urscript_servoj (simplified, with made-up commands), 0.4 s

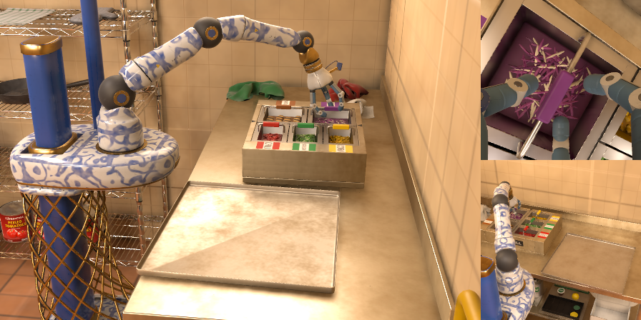R joints -32 56 -10 50 -3 52 117, 711 296 143, 42 1 -91, 5 -100 1, 50, tips 0 -33 147, 28 17 146, -28 16 146. Torso joints 583. Base. Camera 677 -1725 814, -13 91 -40, 99 14 -1
servoj([-0.5672, 0.9727, -0.1783, 0.8792, -0.0509, 0.9066, 2.0359])
rq_move(166)
set_thumb([0.000, -0.033, 0.147])
set_index([0.028, 0.017, 0.146])
set_middle([-0.028, 0.016, 0.146])
set_torso([0.583])
set_base([0.000, 0.000, 0.0000])

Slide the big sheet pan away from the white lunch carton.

servoj([-0.5616, 0.8922, -0.1765, 0.9300, -0.0498, 0.9323, 2.0078])
rq_move(165)
set_index([0.029, 0.017, 0.146])
set_base([0.000, 0.000, -0.0001])
